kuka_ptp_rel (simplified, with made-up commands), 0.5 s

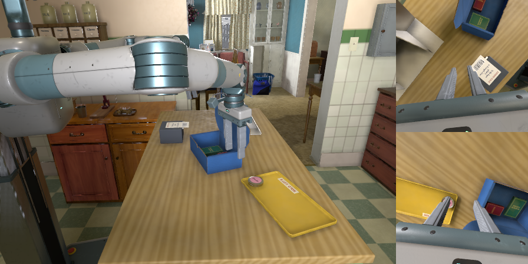R joints 98 35 -107 87 95 -74 38, 691 -215 127, 6 2 -100, -24 97 1, 64. L joints 96 51 -91 103 95 -77 -3, 639 257 207, 14 -21 -97, -82 -58 0, 30. Torso joints 751. Base. Camera 408 -941 523, 19 90 -39, 97 -22 -3

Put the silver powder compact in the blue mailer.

R: PTP_REL {A1 -2.22, A2 -1.40, A3 2.14, A4 -9.93, A5 2.79, A6 -1.54, A7 -47.06}
